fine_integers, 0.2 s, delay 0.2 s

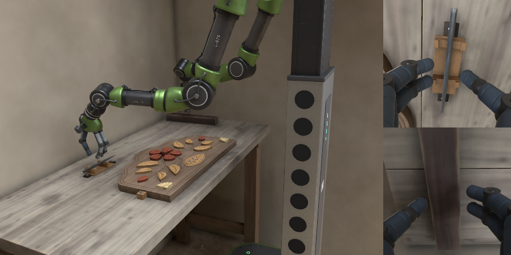R 572 -385 71, 0 0 -100, -8 100 0, 47, tips 0 -33 146, 12 31 147, -12 32 147. L 599 349 68, 0 1 -100, 100 0 0, 32, tips 0 25 145, 12 -24 147, -12 -24 146. Base. Camera -341 1357 560, 44 -85 -29, -89 -45 -3
57228,-38501,7111,1211,-31385,-25,4695,0,-3259,14555,1152,3134,14669,-1152,3158,14674,59931,34861,6819,-22122,-22214,-28,3179,0,2485,14530,1152,-2400,14676,-1151,-2408,14644,0,0,0

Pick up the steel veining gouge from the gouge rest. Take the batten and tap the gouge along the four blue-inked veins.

56752,-38957,7088,1074,-31376,-24,7357,0,-4587,14555,1151,4457,14669,-1152,4465,14674,59970,34875,6798,-22116,-22206,-18,3193,0,2444,14517,1152,-2362,14655,-1151,-2398,14641,7,2,0
